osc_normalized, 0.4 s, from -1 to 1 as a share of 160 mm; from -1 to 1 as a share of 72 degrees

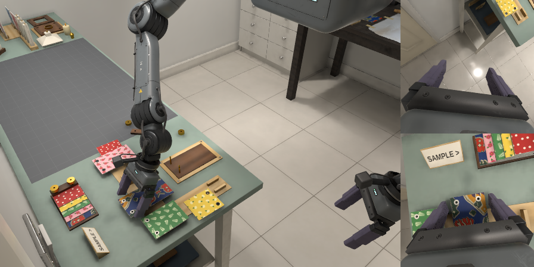R 519 -123 32, 52 0 -85, 1 -100 0, 94. L 199 347 173, 36 -32 -88, -69 -73 -1, 94. Base. Camera 730 524 830, -45 -62 -64, -80 60 -2

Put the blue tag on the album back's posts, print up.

[0.000, 0.000, 0.000, 0.000, 0.000, 0.000, -0.55, 0.000, 0.000, 0.000, 0.000, 0.000, 0.000, -1.00, 0.000, 0.000, 0.000]
